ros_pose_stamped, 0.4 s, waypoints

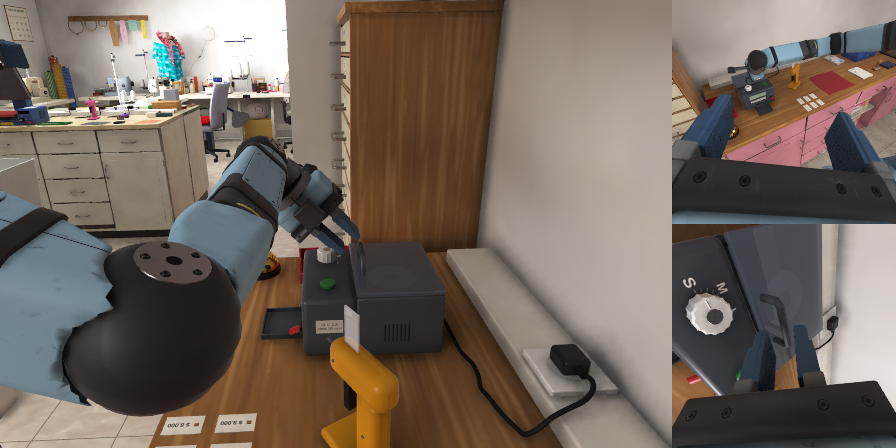R 704 -380 159, 50 -50 -71, 50 -50 71, 22. L 398 104 422, 26 -96 -11, -95 -24 -20, 94. Camera 230 -803 429, 68 63 -36, 68 -74 -2
right_pose: {position: {x: 0.7037, y: -0.3803, z: 0.1591}, orientation: {x: 0.853, y: 0.355, z: 0.146, w: 0.353}}
right_gripper: {position: 0.0222}
left_pose: {position: {x: 0.3982, y: 0.1042, z: 0.4217}, orientation: {x: 0.543, y: -0.510, z: 0.569, w: 0.348}}
left_gripper: {position: 0.0940}

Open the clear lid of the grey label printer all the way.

right_pose: {position: {x: 0.7200, y: -0.3968, z: 0.1362}, orientation: {x: 0.853, y: 0.355, z: 0.147, w: 0.352}}
left_pose: {position: {x: 0.3980, y: 0.1042, z: 0.4216}, orientation: {x: 0.543, y: -0.510, z: 0.569, w: 0.348}}
